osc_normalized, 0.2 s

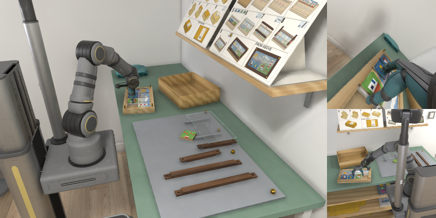R 305 421 44, 2 8 -100, 15 98 9, 67, tips 13 -1 104, 18 79 105, 3 79 105. Base. Camera 183 -892 631, 20 87 -45, 97 -24 -3

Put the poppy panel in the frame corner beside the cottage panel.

[0.048, -0.083, 0.148, -0.002, -0.001, -0.028, -0.68, 0.000, 0.000, 0.000, 0.000, 0.000, 0.000, 0.000, 0.000, 0.000, 0.000, 0.000, 0.000]
